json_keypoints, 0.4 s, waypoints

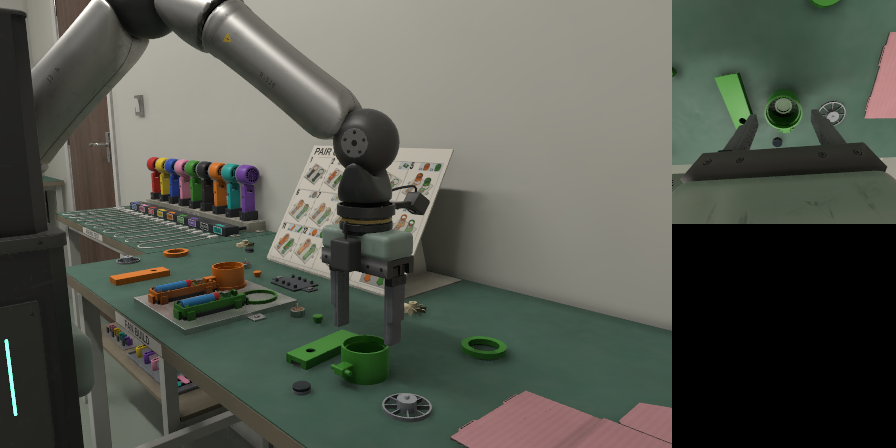R -385 -351 66, 0 0 -100, -100 -4 0, 76. Base. Camera -834 82 304, 75 -64 -18, -65 -76 -1
{"arm": {"points": [-384.9, -351.0, 185.6, -337.0, -348.5, 65.5, -433.4, -352.6, 65.8]}, "base": [0.0, 0.0, 0.000]}

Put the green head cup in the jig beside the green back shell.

{"arm": {"points": [-384.0, -350.8, 154.8, -336.3, -346.5, 34.7, -432.4, -354.2, 34.9]}, "base": [-0.2, 0.0, 0.000]}
